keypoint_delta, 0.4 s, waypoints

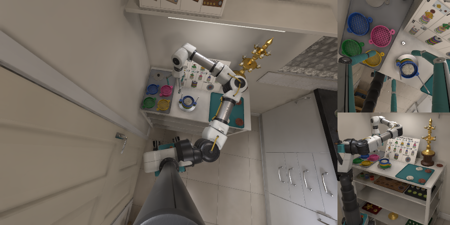R 61 805 517, 0 100 -1, 97 -1 -23, 120, tips 0 -66 200, 57 33 200, -57 33 199. Base. Camera 1016, 0 94 33, 100 0 0

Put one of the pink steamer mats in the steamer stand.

R413629557494499447507500557t500500500i500500500m500500500 B500500500
